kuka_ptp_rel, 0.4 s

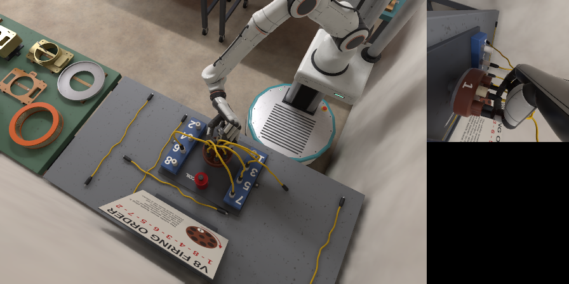R joints 45 45 99 -66 -92 -8, 683 -252 152, 94 2 -34, 1 100 10, 1, tips 23 50 153, 26 79 156, 9 64 89, -15 62 79, -32 60 72. Torso joints 564. Base. Camera 1005 -85 1129, -32 -18 -93, -48 88 -1

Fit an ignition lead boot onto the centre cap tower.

PTP_REL {A1 0.00, A2 0.05, A3 -0.04, A4 0.01, A5 0.00, A6 -0.02}
GRIP(0.0)
SET_thumb({thumb_x -1.7, thumb_y 0.3, thumb_z -0.2})
